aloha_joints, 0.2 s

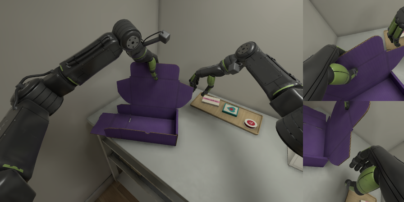R joints 90 4 -69 23 108 -76 -54, 653 -24 157, -5 12 -99, 32 94 10, 30, tips 15 25 124, 21 69 125, 4 70 125, -12 70 122, -28 72 109. L joints 84 38 -60 89 65 -83 53, 597 156 222, -1 -25 -97, -100 -4 2, 0, tips 17 -53 121, 21 -65 124, 4 -64 125, -12 -63 121, -28 -89 109. Torso joints 323. Base. Head 17 39. Camera 106 26 522, 74 22 -64, 29 -96 0
[1.472, 0.656, -1.053, 1.552, 1.129, -1.447, 0.920, 0.00, 0.017, -0.053, 0.121, 0.021, -0.065, 0.124, 0.004, -0.064, 0.125, -0.012, -0.063, 0.121, -0.028, -0.089, 0.109, 1.567, 0.071, -1.201, 0.406, 1.879, -1.326, -0.946, 0.31, 0.015, 0.025, 0.124, 0.021, 0.069, 0.125, 0.004, 0.070, 0.125, -0.012, 0.070, 0.122, -0.028, 0.072, 0.109, 0.323, 0.000, 0.000, 0.000, 0.291, 0.686]

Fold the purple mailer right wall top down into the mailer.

[1.471, 0.655, -1.052, 1.551, 1.133, -1.447, 0.920, 0.00, 0.019, -0.074, 0.108, 0.020, -0.050, 0.119, 0.004, -0.057, 0.122, -0.012, -0.061, 0.121, -0.028, -0.089, 0.110, 1.541, 0.143, -1.211, 0.577, 1.852, -1.275, -0.822, 0.31, 0.015, 0.024, 0.124, 0.021, 0.070, 0.125, 0.004, 0.069, 0.125, -0.012, 0.070, 0.122, -0.028, 0.072, 0.109, 0.322, 0.000, 0.000, 0.000, 0.290, 0.687]
